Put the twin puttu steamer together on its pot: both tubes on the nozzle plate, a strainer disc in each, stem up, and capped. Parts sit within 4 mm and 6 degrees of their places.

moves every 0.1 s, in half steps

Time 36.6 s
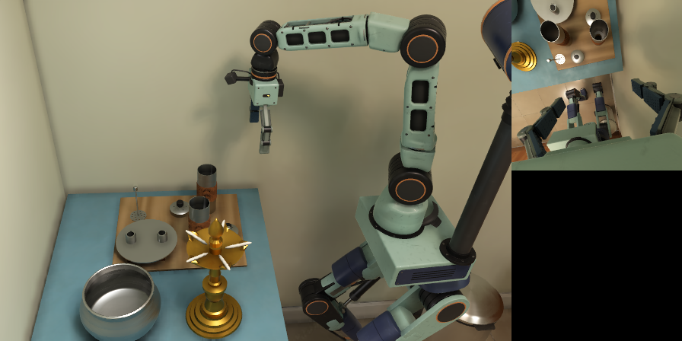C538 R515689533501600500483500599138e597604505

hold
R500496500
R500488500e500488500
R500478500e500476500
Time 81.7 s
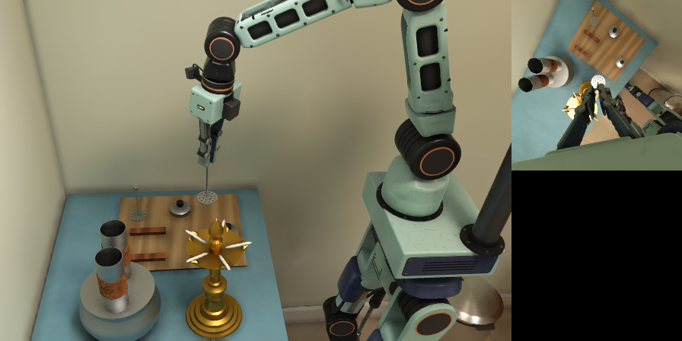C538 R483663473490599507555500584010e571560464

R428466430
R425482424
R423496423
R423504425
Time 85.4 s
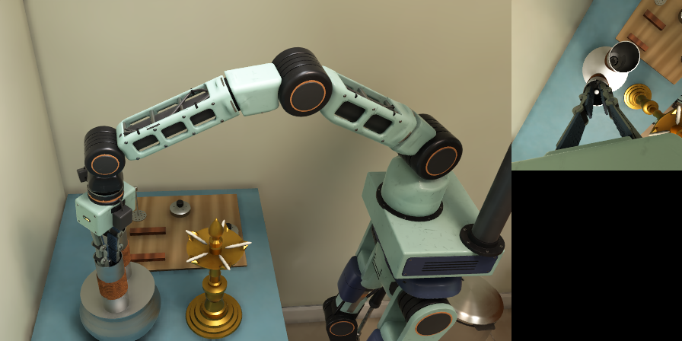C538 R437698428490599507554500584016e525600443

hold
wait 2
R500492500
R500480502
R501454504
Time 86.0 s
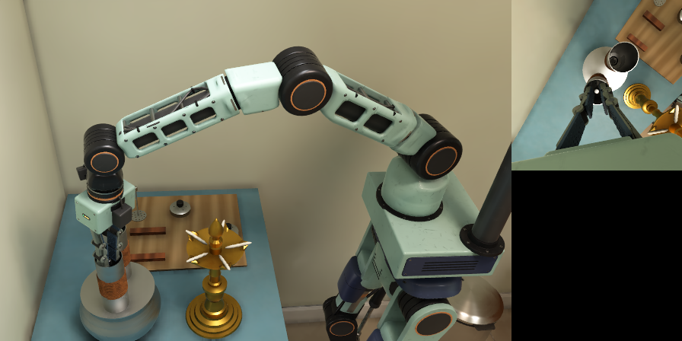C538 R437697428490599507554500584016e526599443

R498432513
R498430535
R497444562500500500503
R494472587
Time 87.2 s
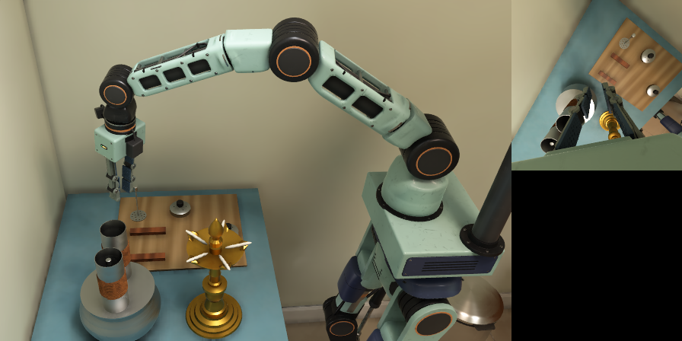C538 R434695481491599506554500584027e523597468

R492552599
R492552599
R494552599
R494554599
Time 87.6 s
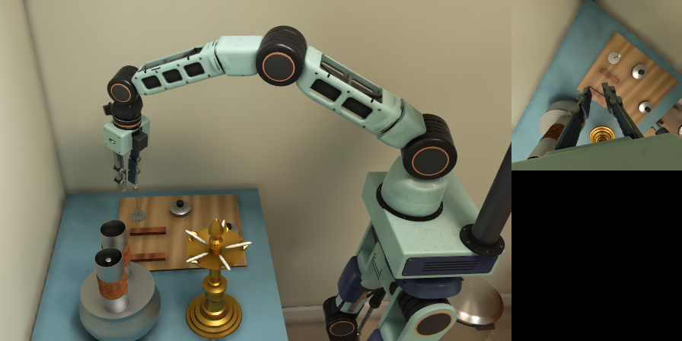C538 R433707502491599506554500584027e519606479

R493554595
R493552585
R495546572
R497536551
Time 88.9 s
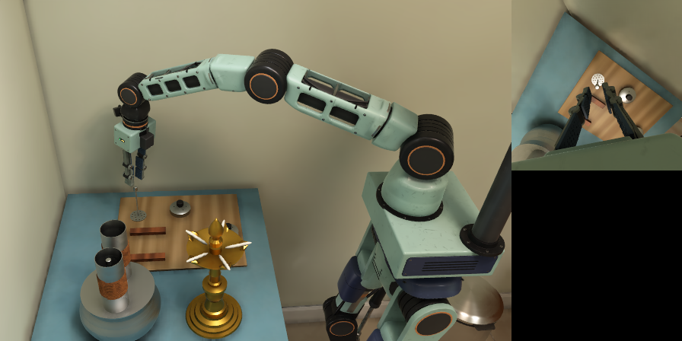C538 R431722525491599507554500584027e516623492

R498516502
R500530502
R500538500
R498530500
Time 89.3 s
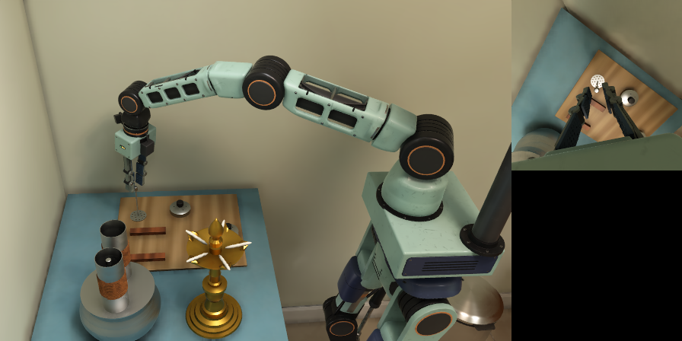C538 R431729526491599507554499584027e515627493

R500518500
R500506500500500502500
hold
hold
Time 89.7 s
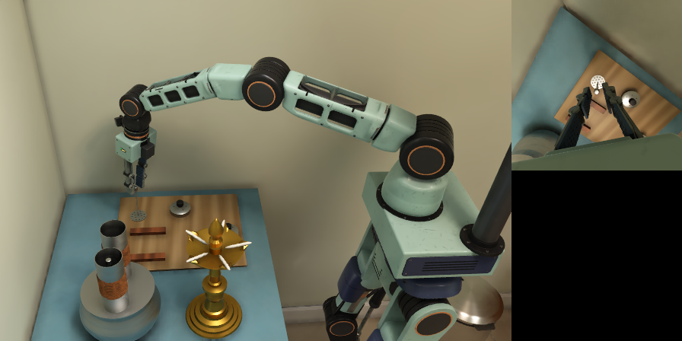C538 R431730526490599507554500584027e515628493

R500500500500500500473
hold
hold
hold
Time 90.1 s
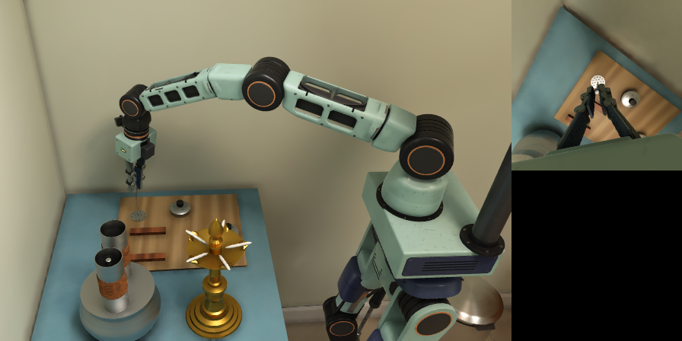C538 R431730526490599507554500584011e515628493

hold
hold
hold
hold
R500492500
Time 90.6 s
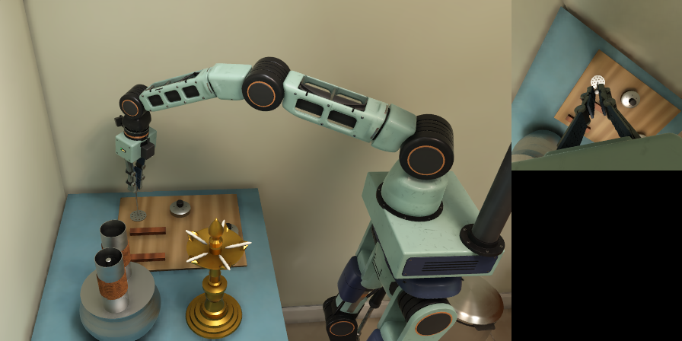C538 R431730526490599507554500584010e515628493

R500482498
R502458487
R503438473
R501420453
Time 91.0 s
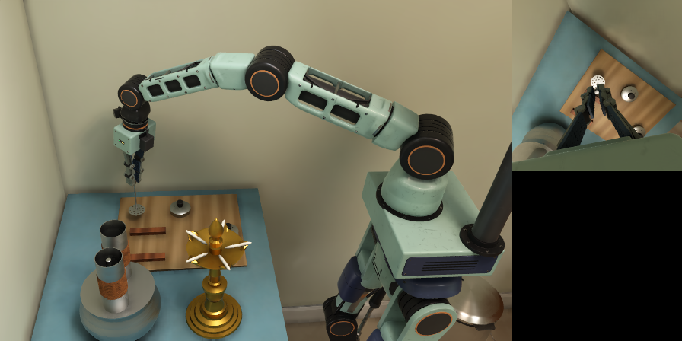C538 R431720522489599507554500584010e516621491

R503416438
R504414432
R505418430
R505422426
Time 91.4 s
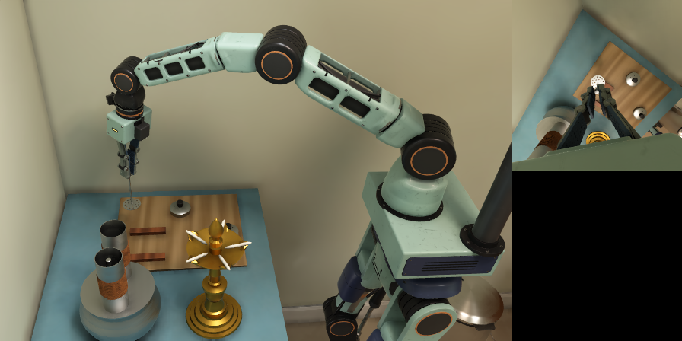C538 R432702507489599507554500584010e520606482

R504422424
R504424424
R504422424
R504424422
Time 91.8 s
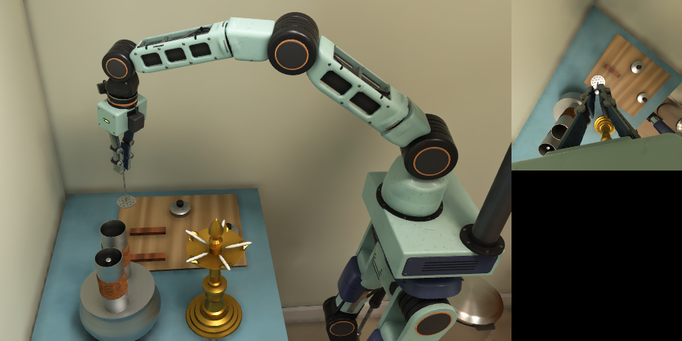C538 R433685490489599507554500584010e524596473

R504426422
R504428420
R505430418
R505432416
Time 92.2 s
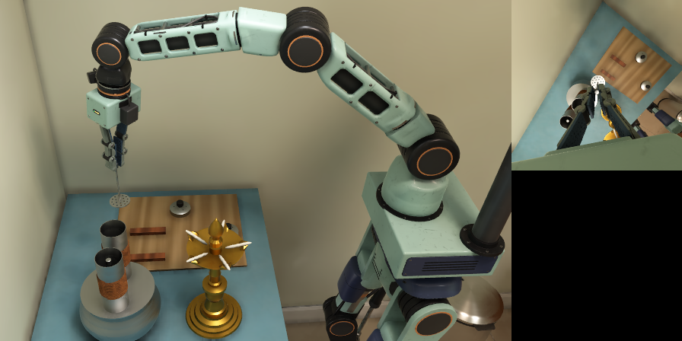C538 R434669472490599507554500584010e528590465

R504436414
R504446412
R504464414
R503492428
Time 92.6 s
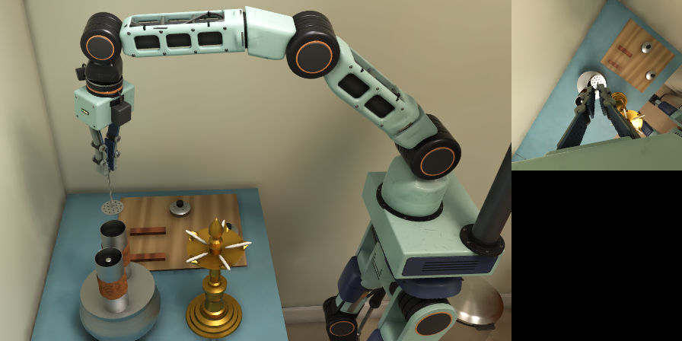C538 R435659454490599507554499584010e530589457

R503520449
R501530473498500498500
R500526490
R500518500
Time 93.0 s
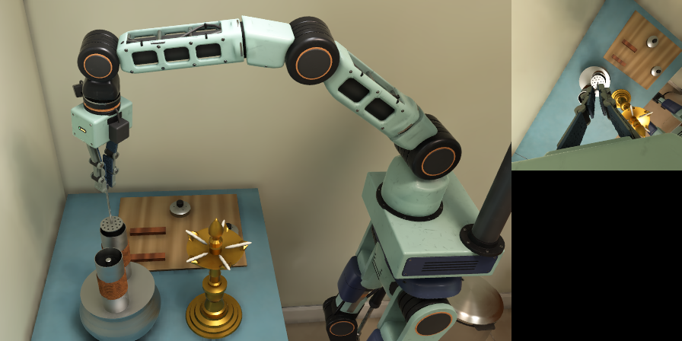C538 R435665449490599507554500584010e529590454

R500510502
hold
hold
hold
R500506500
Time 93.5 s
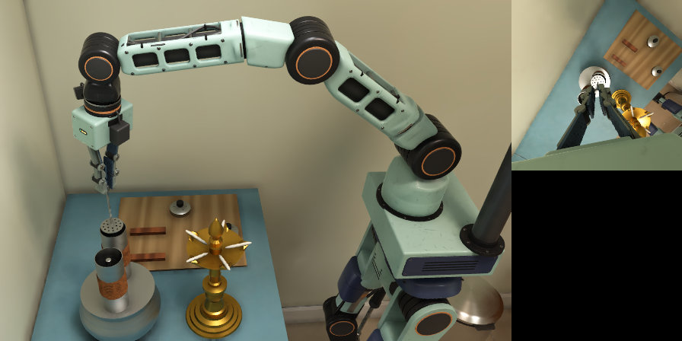C538 R435665449490599506554500584010e529590454

R500514502502500502500
R500520502
R500526500
R500544500
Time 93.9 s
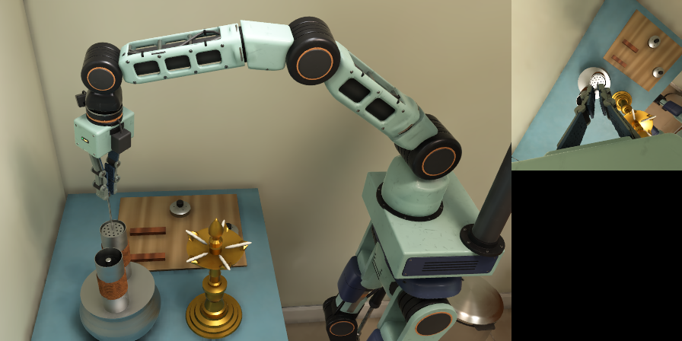C538 R435671449490599508554499584010e529590453

R500560500
R500566500
R500566500
R500568500
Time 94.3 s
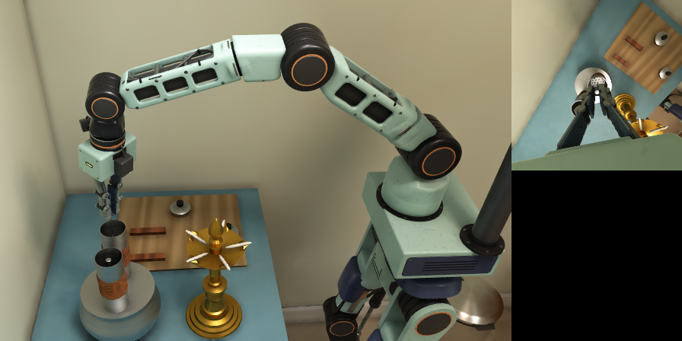C538 R435685449490599508554499584010e527593453

R500566500
R500556500
R500546500e491514506
R500530500
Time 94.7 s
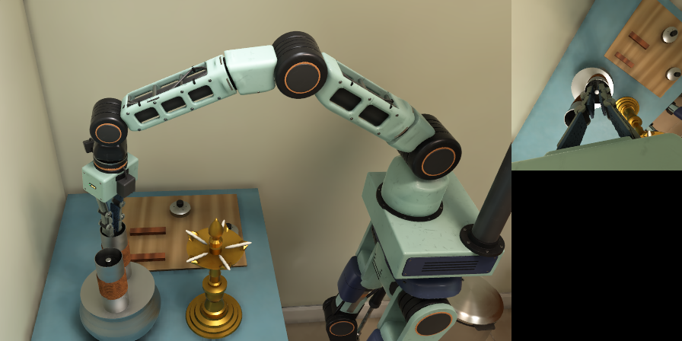C538 R435697449490599508554499584010e525597453

R500514502
R502504500
hold
hold
hold
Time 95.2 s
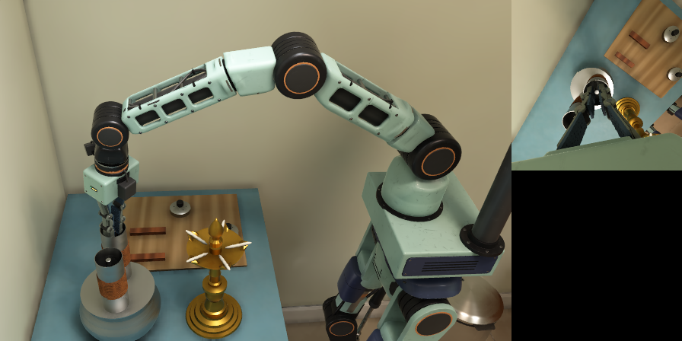C538 R435698449490599508554499584010e524597453

R500500500500500500510
R500500500500500500506
hold
hold
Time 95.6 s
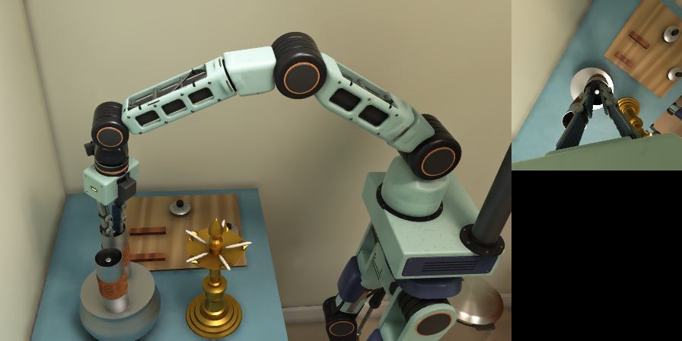C538 R435698449490599508554499584016e524597453

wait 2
R500492500
R500480500
R503460504
R510448510
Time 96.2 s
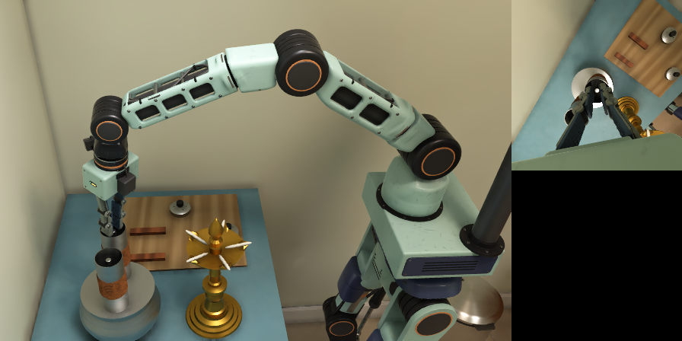C538 R435693449489599508554499584016e526595453

R530456529
R550478550498500498504
R565506565497500496500
R570528572497500494508
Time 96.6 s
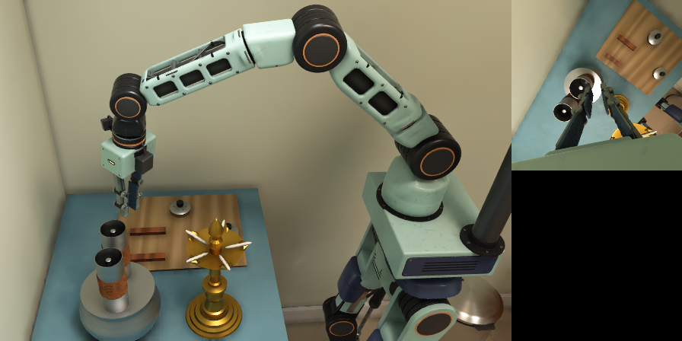C538 R445688459490599506554500584020e533585458

R572542572
R570546570499500496505
R572552570499502494500
R570554568497502494505
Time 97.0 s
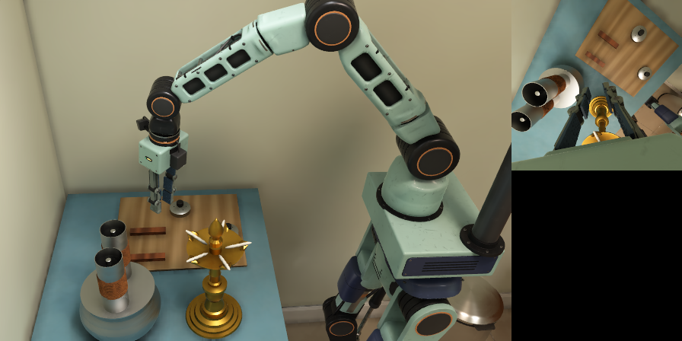C538 R461698474493600505554500584030e538579466

R568556569497500496500
R568558569499500496503
R565558565499500496500
R565560565497500494500
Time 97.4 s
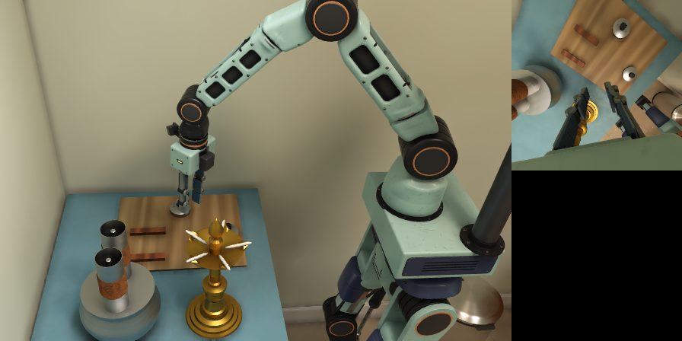C538 R475711489496600503555500584038e539579474

R565562565
R563566564499500496500
R560570560499500496500
R555572557497500496500
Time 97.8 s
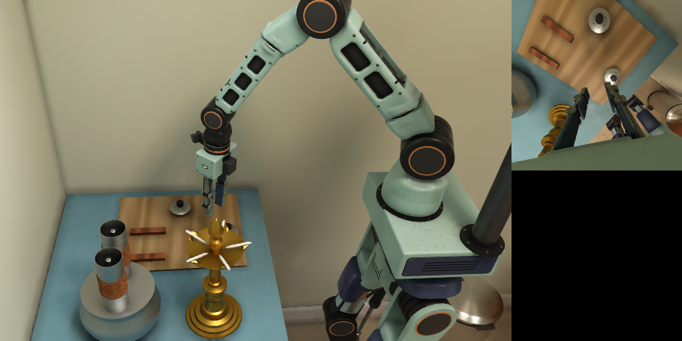C538 R488723501498600501554500584038e537583485

R547568546
R535562534500500498500
R520548519
R508534509
